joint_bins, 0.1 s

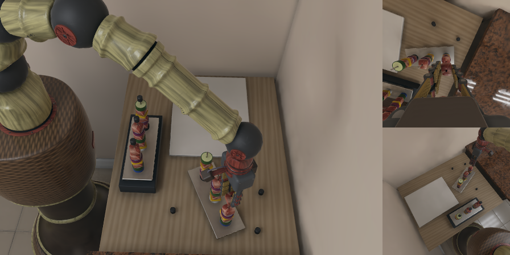R joints 31 26 38 62 0 54 -44, 622 -346 198, 1 0 -100, 23 -97 0, 29. Torso joints 352. Base. Camera 439 -770 1138, 9 58 -81, 99 -13 1

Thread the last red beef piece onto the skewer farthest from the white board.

128 128 128 128 128 128 128 51 128 128 128 128
